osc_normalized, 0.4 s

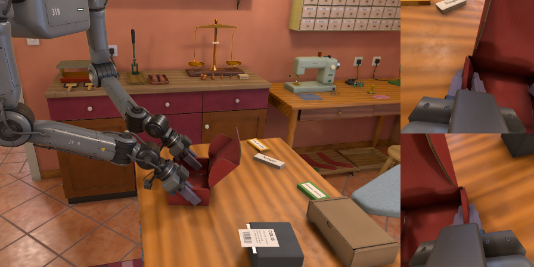R 481 -95 26, 69 8 -72, 12 -99 0, 13. L 458 98 38, 70 7 -71, 11 -99 2, 25. Base. Camera 596 -900 624, -12 90 -42, 99 14 2

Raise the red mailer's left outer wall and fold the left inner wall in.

[0.002, 0.000, 0.000, 0.000, 0.000, 0.000, 0.92, 0.002, 0.003, 0.013, 0.009, -0.003, 0.006, 1.00, 0.000, 0.000, 0.000]
